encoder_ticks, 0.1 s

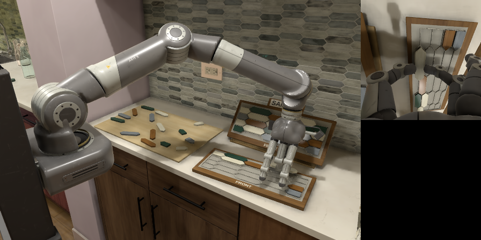R joints 1 68 -54 69 23 83 87, 635 -336 39, -12 -4 -99, -95 -28 12, 16, tips 0 -23 158, 30 111 167, 0 17 160, -30 111 167. Torso joints 847. Base. Camera -142 -779 620, 56 71 -43, 78 -63 -3
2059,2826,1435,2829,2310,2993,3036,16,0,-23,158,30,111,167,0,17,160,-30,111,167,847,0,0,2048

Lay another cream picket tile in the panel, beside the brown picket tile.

2057,2825,1435,2833,2313,2988,3035,1,0,-21,157,30,111,167,0,13,158,-30,111,167,847,0,0,2048
